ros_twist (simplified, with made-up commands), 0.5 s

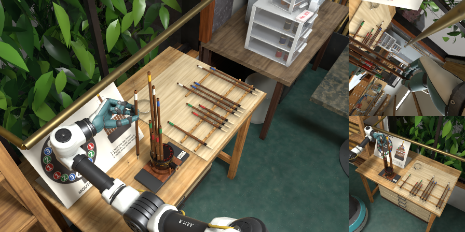R 510 -377 361, -73 -68 -7, 68 -73 0, 4, tips 16 37 124, 24 56 126, 7 56 126, -10 43 56, -22 42 51. Base. Camera 6 72 1136, 40 -51 -76, -79 -61 0

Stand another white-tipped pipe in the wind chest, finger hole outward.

twist: {linear: {x: 0.023, y: -0.051, z: -0.005}, angular: {x: -0.13, y: 0.10, z: -0.14}}
gripper: {position: 0.000}
thumb: {thumb_x: 0.000, thumb_y: 0.000, thumb_z: 0.000}
index: {index_x: 0.000, index_y: 0.000, index_z: 0.000}
middle: {middle_x: 0.000, middle_y: 0.000, middle_z: 0.000}
ring: {ring_x: 0.000, ring_y: 0.000, ring_z: 0.000}
little: {little_x: 0.000, little_y: 0.000, little_z: 0.000}
cmd_vel: {linear: {x: 0.000, y: 0.000}, angular: {z: 0.000}}
